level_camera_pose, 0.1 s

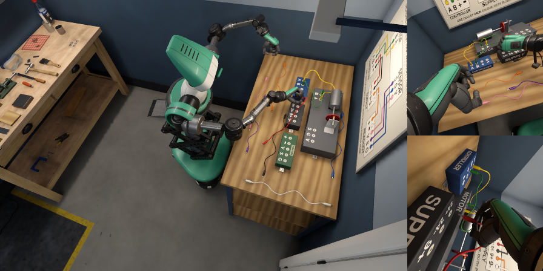R 465 1227 909, 84 36 -40, 45 -6 89, 0, tips 18 39 106, 19 56 108, 6 45 63, -11 43 56, -22 42 51. L 292 1119 1195, -11 94 -32, -96 -3 27, 9, tips 17 -30 106, 18 -64 108, 7 -43 74, -10 -40 66, -22 -39 60. Base. Camera 1347, -10 86 50, 99 11 0
R616807477584536460545494589000t500500500i500500500m500500500r500500500l500500500 L573780549489594468404497527009t500500500i500500500m500500500r500500500l500500500 B500500500

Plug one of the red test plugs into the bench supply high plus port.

R616808477584537460545496589000t500505497i501496498m500500501l501500501 L573780549488594468404497527009t500501500m500501500
